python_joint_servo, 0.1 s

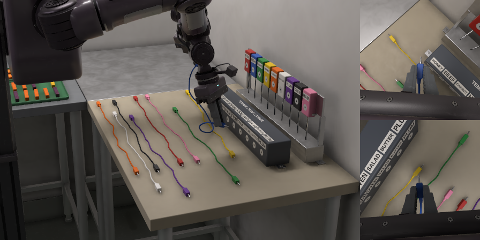R joints 105 9 -127 91 -67 1 39, 520 -104 105, 19 -24 -95, -77 -64 1, 11. L joints 112 29 -126 95 -70 -11 14, 583 228 178, 36 30 -88, 64 -77 0, 11. Torso joints 802. Base. Camera -125 -1575 812, 31 86 -40, 94 -33 0
right.servo_j([1.835, 0.165, -2.219, 1.580, -1.172, 0.015, 0.688])
right.gripper.move(0.011)
left.servo_j([1.952, 0.499, -2.196, 1.661, -1.224, -0.185, 0.241])
left.gripper.move(0.011)
torso.move(0.802)
base.move(0.000, 0.000, 0.000)

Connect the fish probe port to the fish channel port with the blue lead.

right.servo_j([1.843, 0.109, -2.205, 1.579, -1.150, 0.008, 0.600])
right.gripper.move(0.000)
left.servo_j([1.983, 0.480, -2.175, 1.636, -1.197, -0.151, 0.113])
left.gripper.move(0.000)
base.move(0.000, 0.000, 0.001)
